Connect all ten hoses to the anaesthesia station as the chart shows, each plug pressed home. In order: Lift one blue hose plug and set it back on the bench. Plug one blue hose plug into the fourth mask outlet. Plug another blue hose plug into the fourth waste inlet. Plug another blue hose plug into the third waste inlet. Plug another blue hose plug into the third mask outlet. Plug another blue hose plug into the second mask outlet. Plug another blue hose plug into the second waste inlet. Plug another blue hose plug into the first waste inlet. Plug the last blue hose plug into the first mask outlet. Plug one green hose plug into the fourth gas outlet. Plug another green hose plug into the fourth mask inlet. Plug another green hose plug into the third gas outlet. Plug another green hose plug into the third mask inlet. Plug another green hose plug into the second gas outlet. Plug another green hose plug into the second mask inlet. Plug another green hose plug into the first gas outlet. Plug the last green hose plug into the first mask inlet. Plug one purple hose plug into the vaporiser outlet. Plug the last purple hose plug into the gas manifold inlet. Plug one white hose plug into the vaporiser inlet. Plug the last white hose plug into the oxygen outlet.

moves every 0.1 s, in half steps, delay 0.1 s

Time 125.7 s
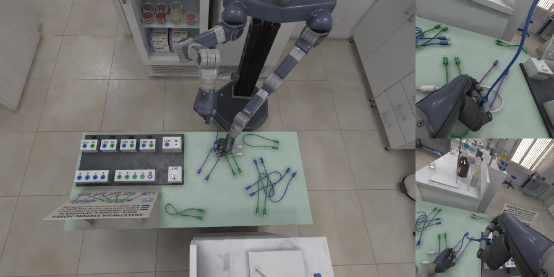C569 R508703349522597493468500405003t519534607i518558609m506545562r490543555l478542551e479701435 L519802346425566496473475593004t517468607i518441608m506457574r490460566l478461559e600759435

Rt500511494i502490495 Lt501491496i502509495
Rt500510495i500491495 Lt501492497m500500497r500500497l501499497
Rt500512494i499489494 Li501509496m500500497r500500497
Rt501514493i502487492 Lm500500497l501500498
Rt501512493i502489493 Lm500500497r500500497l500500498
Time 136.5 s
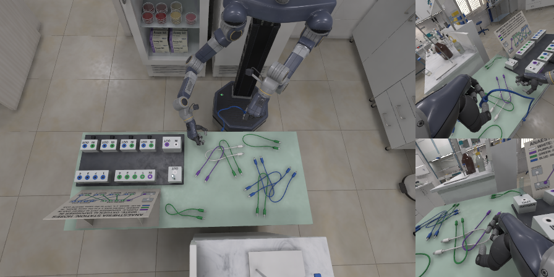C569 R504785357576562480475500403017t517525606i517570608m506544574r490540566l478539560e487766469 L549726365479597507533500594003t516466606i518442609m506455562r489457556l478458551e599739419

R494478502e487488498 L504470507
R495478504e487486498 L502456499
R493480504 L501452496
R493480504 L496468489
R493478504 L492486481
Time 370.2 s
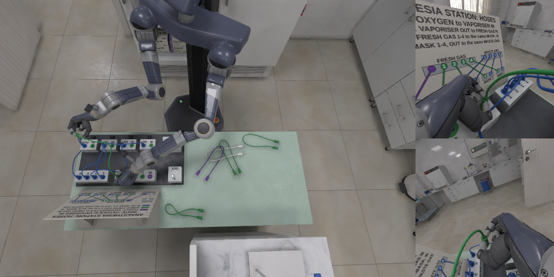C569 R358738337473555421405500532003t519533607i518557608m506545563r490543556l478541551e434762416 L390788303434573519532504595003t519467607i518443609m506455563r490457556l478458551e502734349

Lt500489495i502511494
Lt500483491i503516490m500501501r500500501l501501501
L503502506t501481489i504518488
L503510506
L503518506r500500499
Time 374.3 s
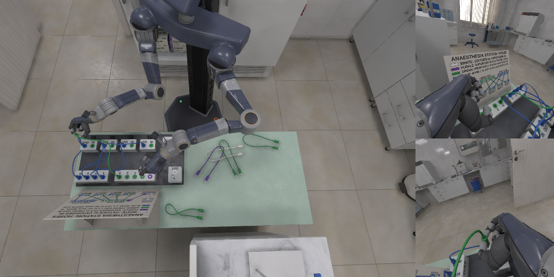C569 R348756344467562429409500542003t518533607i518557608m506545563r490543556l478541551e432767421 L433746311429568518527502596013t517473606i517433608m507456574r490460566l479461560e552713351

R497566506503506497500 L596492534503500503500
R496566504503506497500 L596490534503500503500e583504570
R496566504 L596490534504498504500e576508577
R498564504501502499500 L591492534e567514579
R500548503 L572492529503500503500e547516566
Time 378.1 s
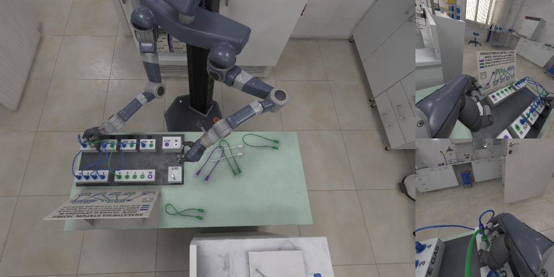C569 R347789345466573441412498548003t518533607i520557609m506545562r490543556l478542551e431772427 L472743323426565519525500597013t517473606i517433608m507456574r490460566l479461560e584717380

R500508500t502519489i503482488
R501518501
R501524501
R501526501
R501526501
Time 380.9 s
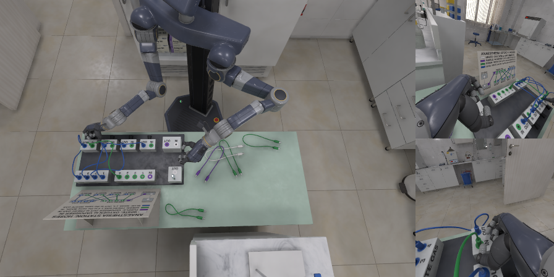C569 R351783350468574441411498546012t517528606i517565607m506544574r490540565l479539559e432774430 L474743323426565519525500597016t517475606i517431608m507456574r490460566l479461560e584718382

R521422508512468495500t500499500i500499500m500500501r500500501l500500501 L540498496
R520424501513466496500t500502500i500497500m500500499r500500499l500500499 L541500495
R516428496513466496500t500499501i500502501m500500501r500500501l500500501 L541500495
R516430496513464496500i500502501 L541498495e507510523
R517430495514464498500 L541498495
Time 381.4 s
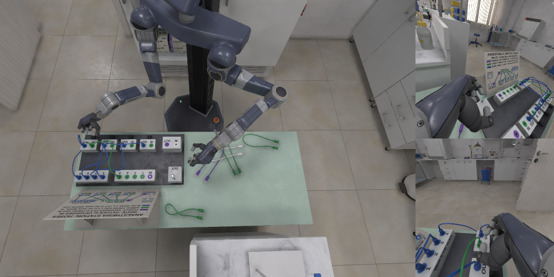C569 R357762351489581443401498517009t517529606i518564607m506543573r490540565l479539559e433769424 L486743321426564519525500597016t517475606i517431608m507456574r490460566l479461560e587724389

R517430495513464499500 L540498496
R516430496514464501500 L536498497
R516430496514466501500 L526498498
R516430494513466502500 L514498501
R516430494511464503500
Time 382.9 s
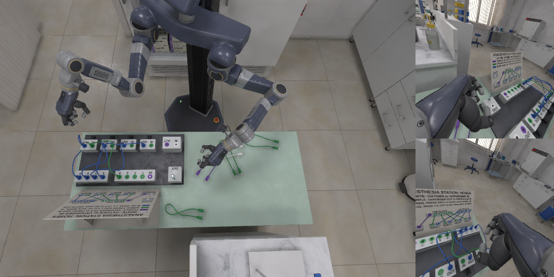C569 R375708345516597484435499424011t518529606i518566608m506543574r490540566l478539560e414725398 L496743319426564519525500597016t517475606i517431608m507456574r490460566l479461560e589727395

R543470485507466510500
R550476484505466512500e516472494
R556484481505464512500e524478494
R560490480505464512500
R565496479502466511500
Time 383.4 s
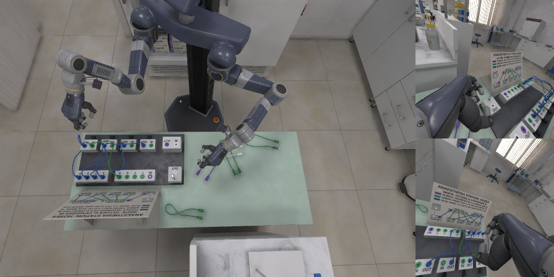C569 R389701340509600496464499407011t518529606i518566608m506543574r490540566l478539560e417716396 L496743319426564519525500597016t517475606i517431608m507456574r490460566l479461560e589727395

R565498479502466511500
R565500479502466511500
R566498477501466513500
R566498477499466514500
R565498479498466513500
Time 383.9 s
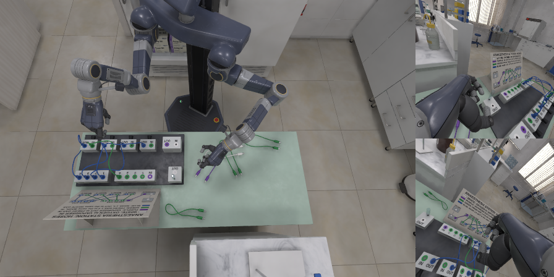C569 R407701333497600500496499400011t518529606i518566608m506543574r490540566l478539560e424714395 L496743319426564519525500597016t517475606i517431608m507456574r490460566l479461560e589727395

R565498479498466513500
R565498479498466513500
R565500479497464511500
R565504479497464511500
R562508481494466511500
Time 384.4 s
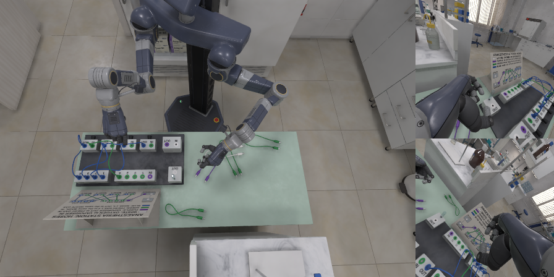C569 R425701326485599495530500405011t518529606i518566608m506543574r490540566l478539560e431712395 L496743319426564519525500597016t517475606i517431608m507456574r490460566l479461560e589727395

R556514484494466511500
R550522484494466511500
R546530485491466511500
R542538489491464511500
R537544490491464508500
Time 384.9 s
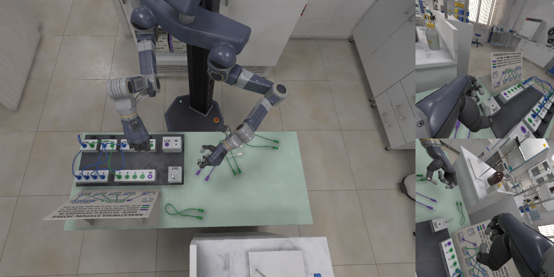C569 R439707319477596483560500420011t518529606i518566608m506543574r490540566l478539560e436715396 L496743319426564519525500597016t517475606i517431608m507456574r490460566l479461560e589727395

R533550492491466508500e512542508
R527558494490466509500e517546509
R524562494488466508500e508552512
R523564495490466507500 L500500503
R522564494490466507500
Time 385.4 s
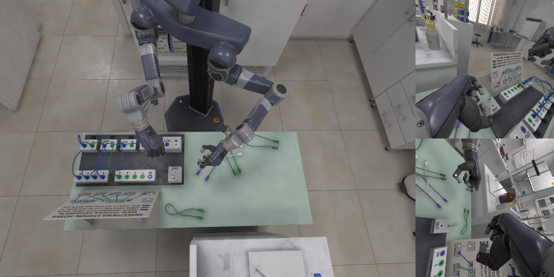C569 R448723316477591466583500444011t518529606i518566608m506543574r490540566l478539560e439727398 L496743319426564519525500597016t517475606i517431608m507456574r490460566l479461560e589727395

R523564493488466505500
R523564495487464504500
R524564497487464504500
R523564495487466504500
R524564494486466502500
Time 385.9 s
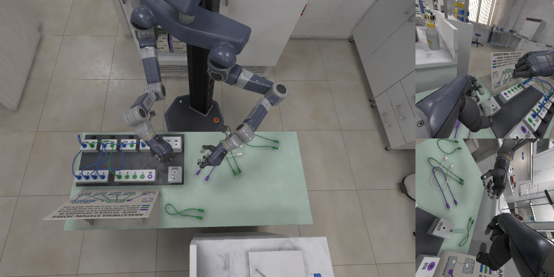C569 R455741313487586450597500475011t518529606i518566608m506543574r490540566l478539560e439739402 L496743319426564519525500597016t517475606i517431608m507456574r490460566l479461560e589727395

R523566495486466502500
R523566495487466501500
R520556495489470500500
R514540498490476498500
R508524500494486500500
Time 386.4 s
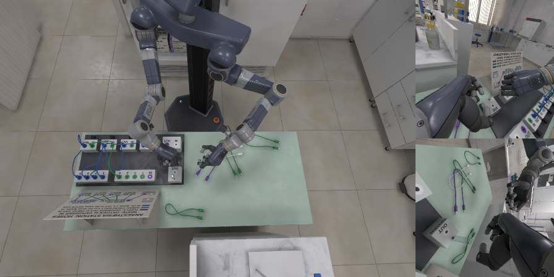C569 R462758310503579439600500506011t518529606i518566608m506543574r490540566l478539560e437747405 L496743319426564519525500597016t517475606i517431608m507456574r490460566l479461560e589727395

hold
hold
hold
hold
B500501501
B497507508
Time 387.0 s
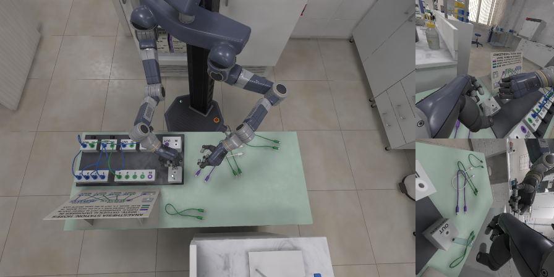C569 R463760310506578438600500509011t518529606i518566608m506543574r490540566l478539560e437747406 L496743319426564519525500597016t517475606i517431608m507456574r490460566l479461560e589727395

B491519522
L507498502 B485532536
B480542546
B478547552
R501500502500500500500 B477547554
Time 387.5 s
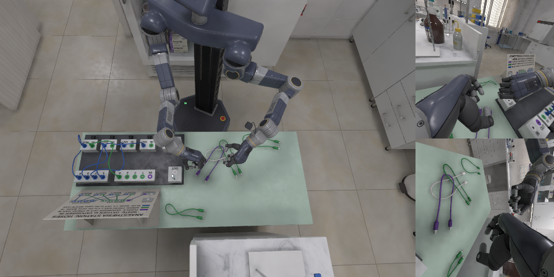C569 R499760308513578439598500522011t518529606i518566608m506543574r490540566l478539560e457747400 L530743321424564510513500599016t517475606i517431608m507456574r490460566l479461560e609727406

B479543550
B483536540
B489525528
B495511513
hold
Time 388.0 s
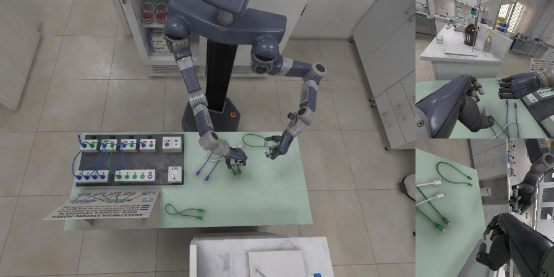C569 R544760311522578441593501536011t518529606i518566608m506543574r490540566l478539560e491747396 L574743329423564498497500600016t517475606i517431608m507456574r490460566l479461560e640727426

hold
hold
hold
hold
R502498504
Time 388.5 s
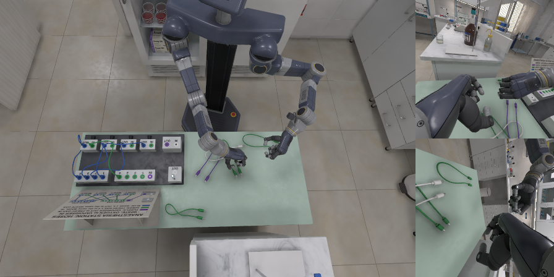C569 R543760311523578442593500536011t518529606i518566608m506543574r490540566l478539560e492747396 L572743329423564498498500600016t517475606i517431608m507456574r490460566l479461560e641727427

hold
hold
hold
R502526504
R504556503
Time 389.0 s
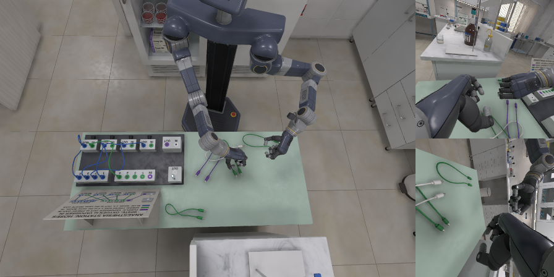C569 R543760311523578441593500536011t518529606i518566608m506543574r490540566l478539560e492747396 L572743328423564498498500600016t517475606i517431608m507456574r490460566l479461560e641727427

R503580501
R503594501
R503602501
R504598503
R501578502
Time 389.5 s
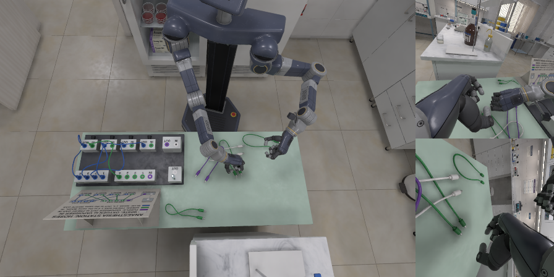C569 R544785310523578442593500536011t518529606i518566608m506543574r490540566l478539560e490754400 L572743328423564498498500600016t517475606i517431608m507456574r490460566l479461560e641727427

R499552503
R497524504
hold
R499498503
hold
R497496504t499496500i499503500 Lt500497500i500504500
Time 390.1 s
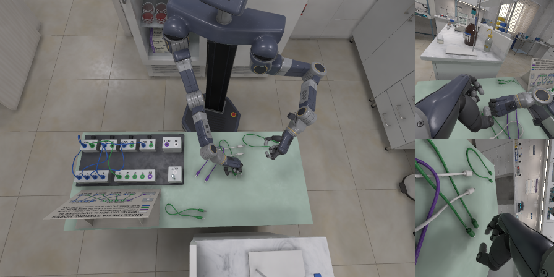C569 R544795310523578442593500536011t518529606i518566608m506543574r490540566l478539560e489756401 L572743329423564498498500600016t517475606i517431608m507456574r490460566l479461560e641727427

R486492507503508501500 L497504499500504496500t500497499i500503499m500500499r500500499
R472486512509516504500 L494508496499508489500t500497500i500503500m499500500r500499500
R463480516515524504500t500499500 L491512496498512483500t500497499i500503499m500500499r500500499
R454476519518530504500 L492516493499514480500t501493498i501506498m500500497r500500497l500500497
R449474519520532503500 L492518493500516478500t500501500i500501500m500500501r500501500l501500500
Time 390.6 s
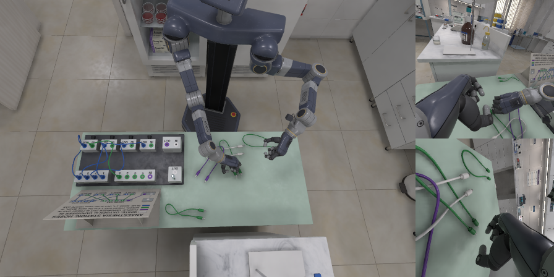C569 R539793313515582445597500525016t517525606i517569608m506543574r490540566l478539560e489760404 L572745328428570502503501600011t517472606i517434607m506456574r490459566l479461560e641725423

R449474519520532503500 L489516492498516479500t500502501i499498501r500500501l500500501
R449476519521530503500e502506508 L489516492496516479500i499497502m500500502
R451476518521530501500 L492518493496514479500
R452476520520532499500 L492518493496514479500
R449476519520532499500 L490518494496516479500e494480467
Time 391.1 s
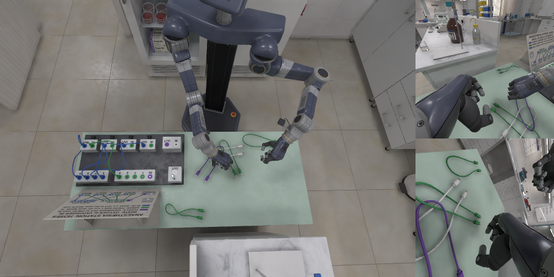C569 R525787318498591460600500496016t517525606i517569608m506543574r490540566l478539560e488763408 L570751325444583510518500598011t517472606i517435608m506457574r490460566l478461560e640721414

R449474519521532496500 L489516492495516480500e494482470
R449474519520532495500 L489516492495516480500e492488471
R449476519520530495500 L490518494494514479500e491488469
R449476519520530495500 L492518493492514479500e494486474
R449474519519530493500 L489516492493516481500
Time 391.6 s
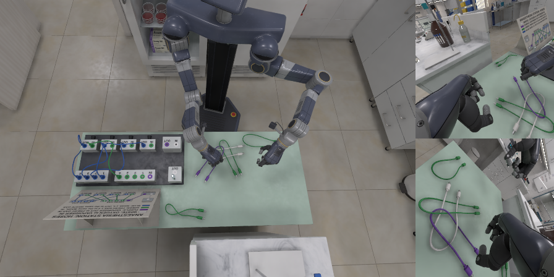C569 R511780324493598479594499465016t517525606i517569608m506543574r490540566l478539560e486764408 L568757323464592513533500594011t517472606i517435608m506457574r490460566l478461560e638717406

R449474519518532491500 L491516491493516481500
R450476521518532491500 L490518494491516482500
R448476522517530489500 L490516494490516480500
R447476520516530487500 L490516494490514480500
R449476519516532487500 L490518494489514483500
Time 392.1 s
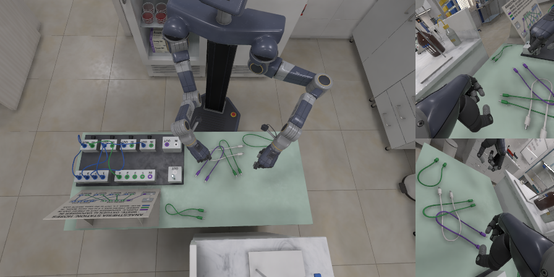C569 R497774330499600498579500439016t517525606i517569608m506543574r490540566l478539560e484765407 L567762320483598509547500588011t517472606i517435608m506457574r490460566l478461560e636714400

R450474521514532488500 L490518494489516483500
R450474521513530487500 L490518494488516481500
R450476521512530485500 L490516494487516482500e491490482
R447476520512530483500 L489516492487516484500
R447476520512530483500e498492492 L490518494487514484500
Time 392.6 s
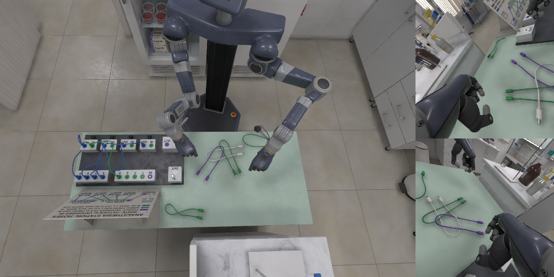C569 R484767336514599509557500418016t517525606i517569608m506543574r490540566l478539560e482764406 L565768317500600500560500580011t517472606i517435608m506457574r490460566l478461560e634713395

R450476521510532484500 L490518494486514485500
R450476521509532482500 L490518494486516485500
R448476522506530481500 L490518494486516485500
R448476522506530481500 L490518494486516485500
R448478522506530481500 L490518494484516486500
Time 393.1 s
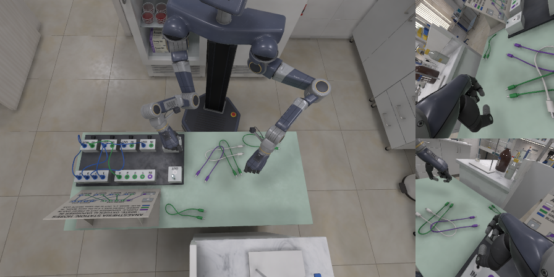C569 R470761341534594510530499405016t517525606i517569608m506543574r490540566l478539560e480762404 L563773314514598486571500570011t517472606i517435608m506457574r490460566l478461560e632713392

R450476521504530482500e464510500 L490518494484514486500
R451476523503532480500e441524512 L490518494485514488500
R449478523501532479500e446522516 L490520494483516488500
R448478522499530480500e457514513 L490520494482516487500
R450476521499530480500e468510507 L491522496483516488500
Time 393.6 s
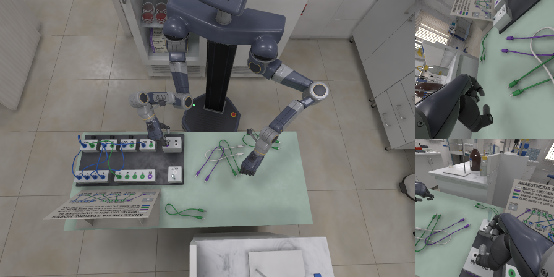C569 R457754346553585500499500400016t517525606i517569608m506543574r490540566l478539560e470766406 L561779310523592468581500559011t517472606i517435608m506457574r490460566l478461560e630716390

R450476521498530479500e476506505 L492524493483516488500
R450476521496530479500 L492526493481514489500
R451476523495532480500 L492528493482514491500
R451478523495532480500 L493536495484514490500
R453478522494530483500 L496544496485512492500
